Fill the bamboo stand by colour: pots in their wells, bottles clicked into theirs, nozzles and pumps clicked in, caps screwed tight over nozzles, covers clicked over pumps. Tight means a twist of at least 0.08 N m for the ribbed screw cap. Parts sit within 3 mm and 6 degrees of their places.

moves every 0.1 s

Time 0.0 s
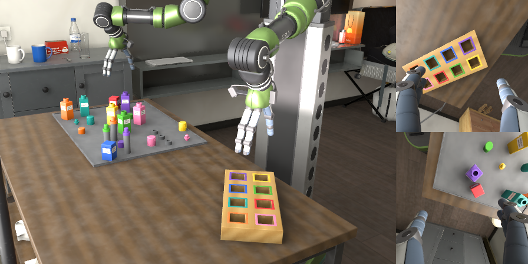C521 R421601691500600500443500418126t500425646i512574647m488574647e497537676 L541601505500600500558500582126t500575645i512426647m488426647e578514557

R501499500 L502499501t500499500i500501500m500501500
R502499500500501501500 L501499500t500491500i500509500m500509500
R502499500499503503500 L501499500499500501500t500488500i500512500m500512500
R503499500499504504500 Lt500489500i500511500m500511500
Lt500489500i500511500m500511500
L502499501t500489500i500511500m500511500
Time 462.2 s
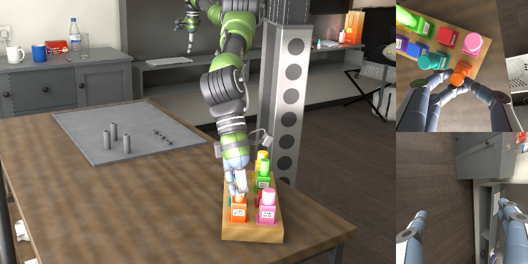C521 R483586795467577554459437566126t500425646i512574647m488574647e539549704 L526615462512597519520516403000t500508641i512478648m488505639e531523546

L502513503
L502512504
L501508504
L501504503
L501501501
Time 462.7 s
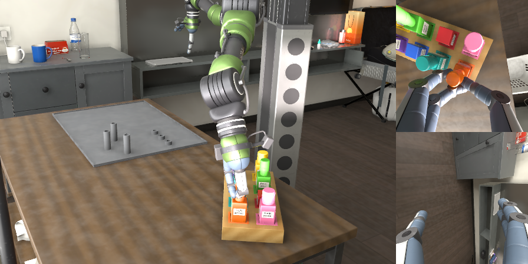C521 R483586795467577554459437566126t500425646i512574647m488574647e539549704 L526616462512597519520516403000t500506640i512476648m488505639e531523545

L501499500
L501499500
L501499501
hold
Lt500478486
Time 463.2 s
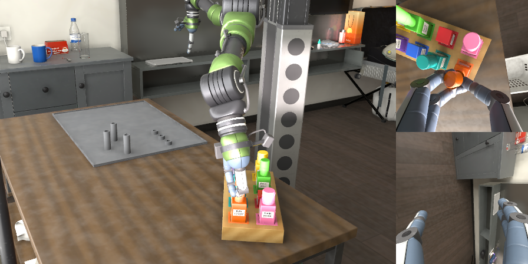C521 R483586794467577554459436566126t500425646i512574647m488574647e539549704 L526614461512597519520516403000t500505640i512481647m488504639e531523546

hold
hold
L500502502t500480488i500530487m500506497
Lt500485492i500526489m500503499
L500501502t500490495i500521492m500499501
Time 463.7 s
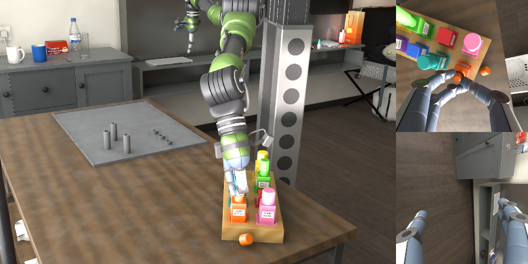C521 R483586794467577554459436566126t500425646i512574647m488574647e539549704 L526614462512597519520516403000t500505640i512481647m488504639e531524546

L500500502t500495499i500516495m500495503
L501498502t500500502i500511497m500491505
L501496502t500502502i500509498m500491505
L501495502t500503501i500507497m500491504
L501495502t500503501i500505498m500492503
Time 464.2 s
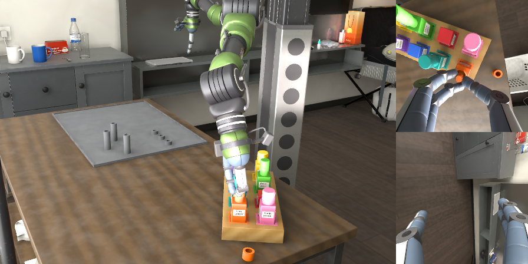C521 R483586794467577554459436566126t500425646i512574647m488574647e539549704 L526613462512597519520516403001t500509643i512484647m488498643e531525547

Lt500503501i500502499
hold
Li500500501m500498501
Li500501500m500498501
Lt500501501i500502499
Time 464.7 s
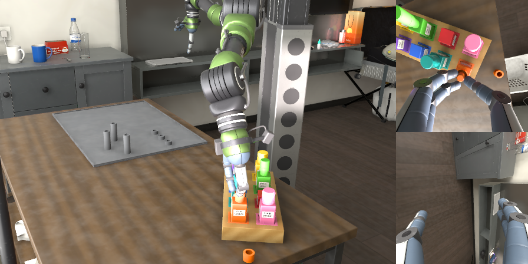C521 R483586794467577554459436566126t500425646i512574647m488574647e539549704 L526613462512597519520516404007t500512644i512484647m488491645e531525548

L501498501t500498500i500505498m500501500
L501495501t500487494i500512495m500509496
L501493501t500476486i500520491m500518491
Lt500471480i500527486m500522487
Lt500473482m500516491
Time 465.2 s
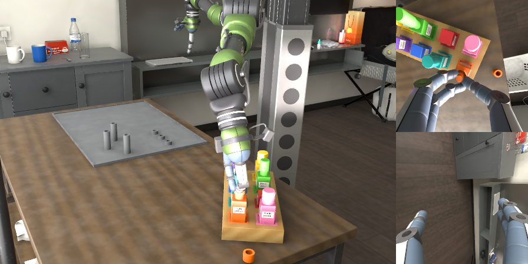C521 R483586794467577554459436566126t500425646i512574647m488574647e539549704 L526611462512597519520516403000t500507642i512485646m488502640e532526549

Lt500478487i500527487m500510495
Lt500477487i500529486m500510495
Lt500477486i500529485m500511494
Lt500476485i500530485
Li500530484m500512493
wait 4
L501502502t500480489i500526488m500508496
L501503502t500486493i500521491m500504498
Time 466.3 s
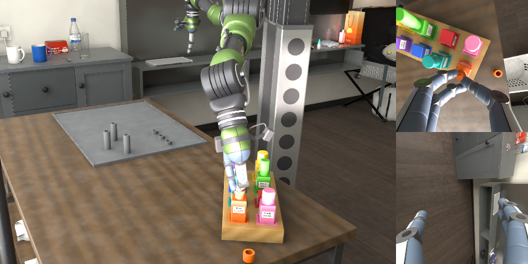C521 R483586794467577554459436566126t500425646i512574647m488574647e539549704 L526611462512597519521516404000t500506642i512485647m488503640e532526549

L501504501t500491496i500517493m500500501
L500503501t500493498i500515494m500499501
Lt500495498i500514495m500498501
Lt500495498i500512495m500497501
L501500501t500496499i500512496
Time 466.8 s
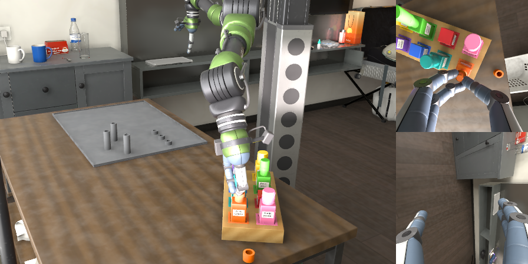C521 R483586794467577554459436566126t500425646i512574647m488574647e539549704 L526613462512597519520516403000t500508643i512485647m488500642e531525548

L501500501t500497499m500497501
hold
Lt500497499i500511496
Lt500498499i500505498
Lt500499500i500499500m500501500
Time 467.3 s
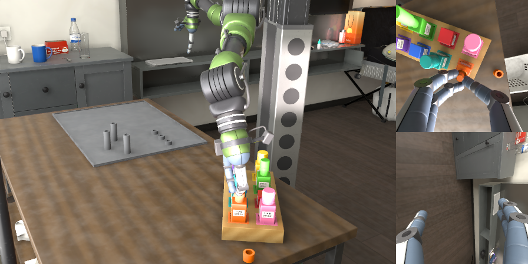C521 R483586794467577554459436566126t500425646i512574647m488574647e539549704 L526613462512597519520516403001t500509643i512485647m488497643e531525547

Lt500501500i500498500m500499500
L501499501t500503500i500498500m500498500
Lt500505500i500497500m500496500
Lt500510501i500493500m500488502
Lt500517502i500487500m500479503
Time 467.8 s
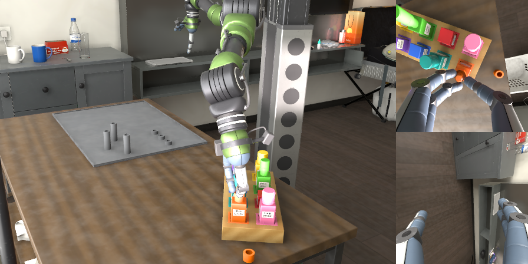C521 R483586794467577554459436566126t500425646i512574647m488574647e539549704 L526613462512597519520516404011t500514644i512480647m488493643e531525548

Li500491500m500481503
Lt500510501m500486502
Li500499499
hold
Lm500498500
hold
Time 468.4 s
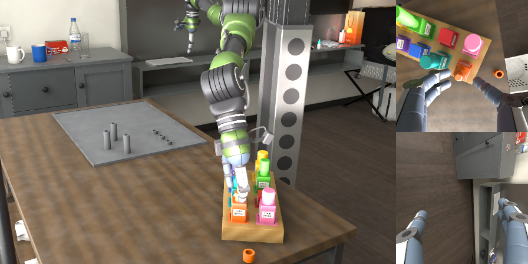C521 R483586794467577554459436566126t500425646i512574647m488574647e539549704 L526613462512597519520516404040t500529646i512471646m488472647e531525548

L501498501
L501497502498502500500
L501497504496506500500
L502499506494511501500
L503499507492515501500
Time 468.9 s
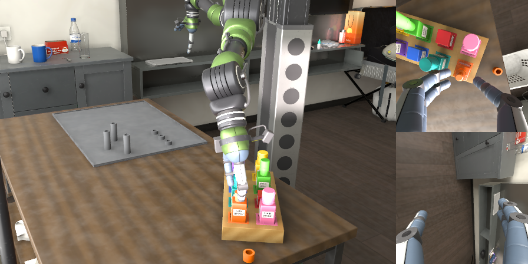C521 R483586794467577554459436566126t500425646i512574647m488574647e539549704 L526613462513598513512512401041t500529646i512471646m488471647e532529552

L504499507491516502500
L503499506491513502500
L503502505494509502500
L502508503497507501500
L501515502
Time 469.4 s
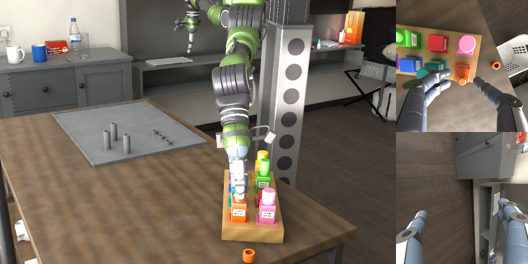C521 R483586794467577554459436566126t500425646i512574647m488574647e539549704 L527614464512599502495502400041t500529646i512471646m488471647e536537563

L500522501
L500523501500501500500
L501520501
L501513501
hold
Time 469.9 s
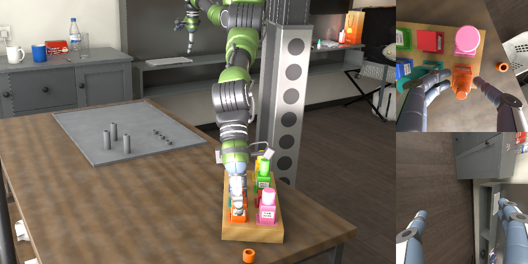C521 R483586794467577554459436566126t500425646i512574647m488574647e539549704 L527623464512599502494503400041t500529646i512471646m488471647e535535560

hold
hold
Lt500496500i500504500m500504500
Lt500495500i500505500m500505500
Lt500495500m500505500
Lt500495500i500505500m500505500
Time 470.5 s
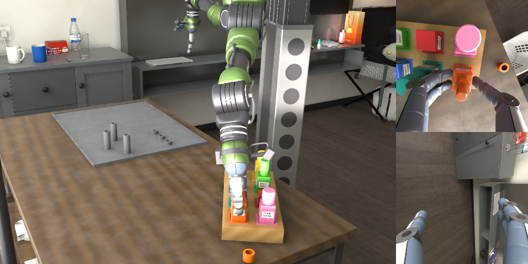C521 R483586794467577554459436566126t500425646i512574647m488574647e539549704 L527623464512599502494502400031t500525646i512476647m488476647e535535560

Lt500499500i500505500m500505500
Lt500495499i500503500m500504499
Lt500484494i500510497m500511496
Lt500474489i500517494m500518493
Lt500473487i500520492m500521492
L500497501t500474488i500521492m500522492
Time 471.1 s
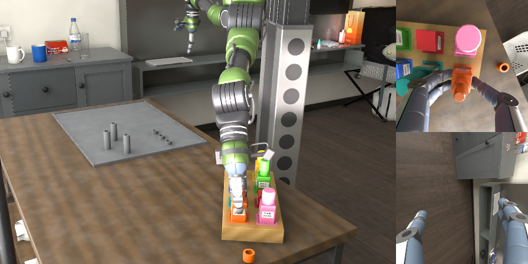C521 R483586794467577554459436566126t500425646i512574647m488574647e539549704 L527623464512599502494503400028t500522644i512477647m488477647e535535560

L500495501i500522492
L500494501t500475489
L501494501
L501497501
hold
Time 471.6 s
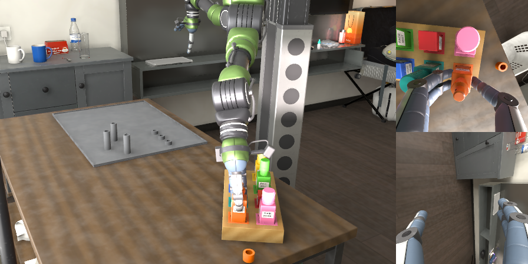C521 R483586794467577554459436566126t500425646i512574647m488574647e539549704 L527622464512599502494502400027t500522644i512477647m488477647e535536561

hold
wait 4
L501501500502499500500
L501503499503499501500
L501503499503499501500
L501502500
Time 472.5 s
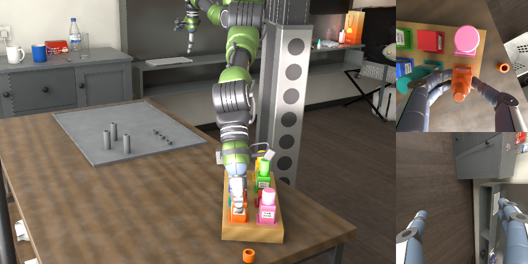C521 R483586794467577554459436566126t500425646i512574647m488574647e539549704 L527623464512599505495505400027t500522644i512477647m488477647e535534558

L500501501
L500501501500500500500
L500502501
L501504502
L501508503
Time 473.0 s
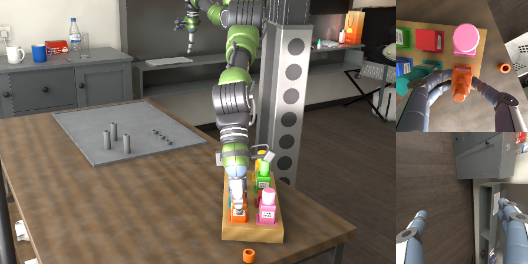C521 R483586794467577554459437566126t500425646i512574647m488574647e539549704 L527624464512599505495506400027t500522644i512477646m488477647e535533556

L502513505
L502517506
L502521508
L502521508
hold
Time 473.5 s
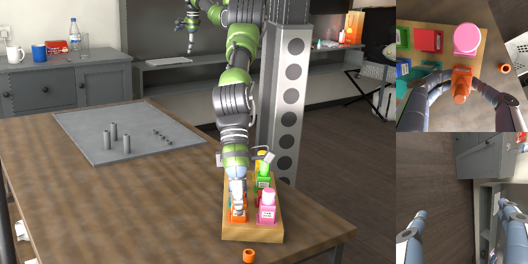C521 R483586795466577554459437566126t500425646i512574647m488574647e539549704 L527624464511599503494504400027t500522643i512477646m488477646e535532555

L502515506
L501510504
L501506503
L501503502
hold
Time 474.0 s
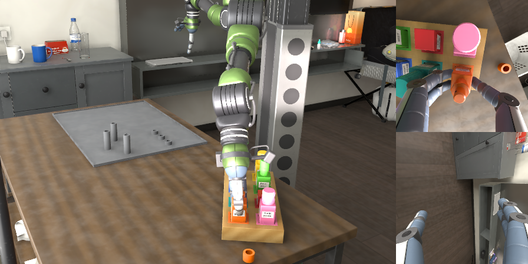C521 R483586794467577554459437566126t500425646i512574647m488574647e539549704 L527624464511599505495505400027t500522643i512477646m488477646e535533556

hold
hold
L501501502t500477491i500519493m500520493
L500499501t500483495i500514496m500515496
L500497501t500488497i500510497m500511497
L500496501t500491498i500507498m500508498
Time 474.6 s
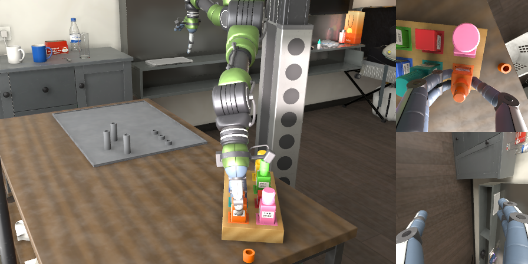C521 R483586794467577554459436566126t500425646i512574647m488574647e539549704 L527624464512599505495506400028t500522644i512477646m488477646e535533556

L501495501t500493499i500506498m500507498
L501495501t500495499i500505499m500505499
L501495501t500496499i500504499
Lt500496499i500503499m500504499
Lt500497499
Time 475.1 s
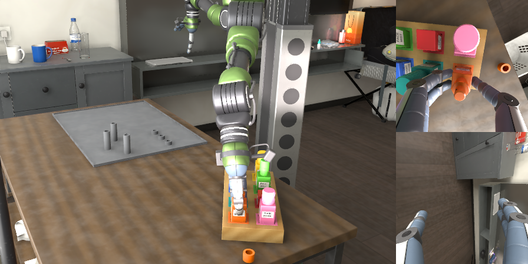C521 R483586794467577554459436566126t500425646i512574647m488574647e539549705 L527623464512599505495506400030t500524645i512476647m488476647e535533557

Li500502499m500503499
Lt500497500i500502500
Lt500498500m500502500
L500497501t500499500i500501500m500501500
L500497501t500501500i500499500m500499500
L500496501t500502500i500498500m500498500
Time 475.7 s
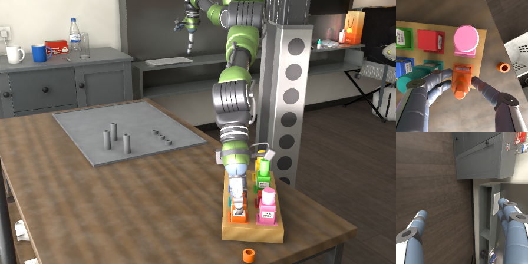C521 R483586794467577554459436566126t500425646i512574647m488574647e539549704 L527623464512599505495506400032t500524645i512475647m488475647e535533557

L501495501t500503500i500498500
L501489501
L501482501m500499500
L501472501500497500500t500501500
L501467502500494500500m500499499
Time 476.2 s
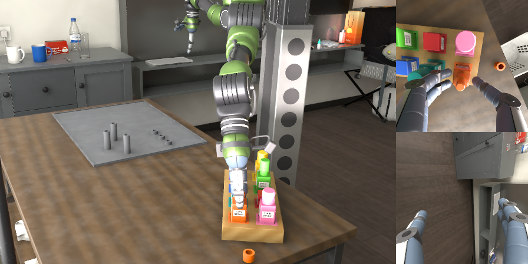C521 R483586794467577554459436566126t500425646i512574647m488574647e539549704 L527617463511599505495506400037t500527646i512473647m488473647e535535560

L500474502500494500500m500500499
hold
L500496501
hold
L501499500
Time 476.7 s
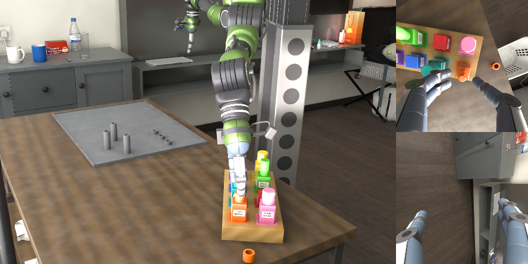C521 R483586794467577554459436566126t500425646i512574647m488574647e539549704 L527611464511599506501506400037t500528646i512473647m488473646e535536561

hold
R501502501 L501498501
R501504501e500504500 Le500504501
R501508501e500508500 Le500509502
R500511502e500512501 Le500513502
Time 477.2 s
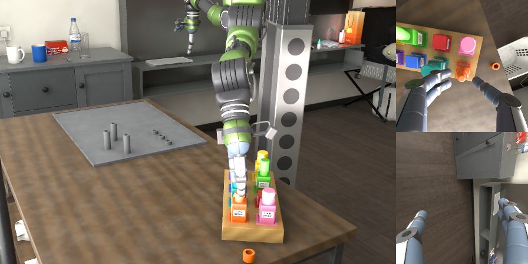C521 R483587794467577554459437566126t500425646i512574647m488574647e539550704 L527611464511599506501506400037t500528646i512473647m488473646e535537561

R500513502e500514501 Le500516502
R500516502e500517500 Le500518502
R501519501e500519500 Le500521502
R501522501e500522500 L501498501e500523502
R501524501e500524500 Le500525502
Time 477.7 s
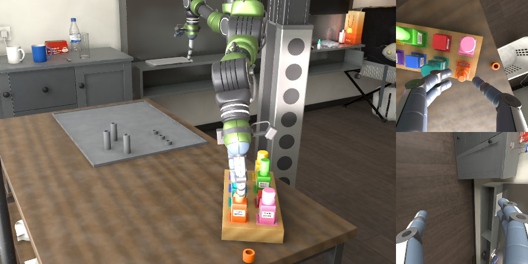C521 R483594794467577554459436566126t500425646i512574647m488574647e539557704 L527611464511599506501506400037t500528646i512473647m488473646e535545563

R501525501e500525500 Le500526501
R501526501e500526500 Le500526500
R501526501e500526500 Le500526500
R501527501e500526500 Le500525499
R501526501e500526500 Le500524498
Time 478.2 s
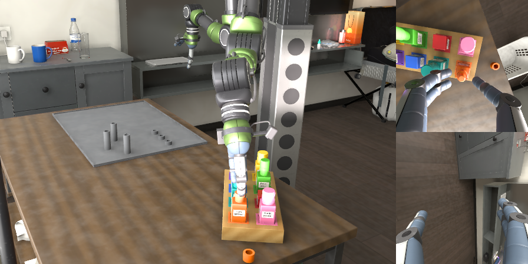C521 R483606794467577554459436566126t500425646i512574647m488574647e539568704 L527611464511599506501506400037t500528646i512473647m488473646e536557563

R500526501e500525500 Le499524497
R500525501e500525501 Le499523497
R500523501e500525501 Le499523497
R501521501e500523501 Le499521497
R501518501e500520500 L500499501e499518497
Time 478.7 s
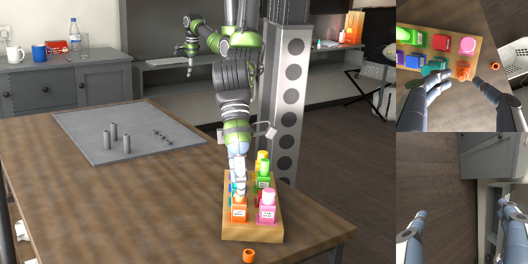C521 R483617794467577554459436566126t500425646i512574647m488574647e539579704 L527610464511599506501506400037t500528646i512473647m488473646e535567562

R501516501e500516500 Le499514497
R501514501e500513500 Le499511497
R501511501e500510500 L501500501
R501507501e500506500
hold
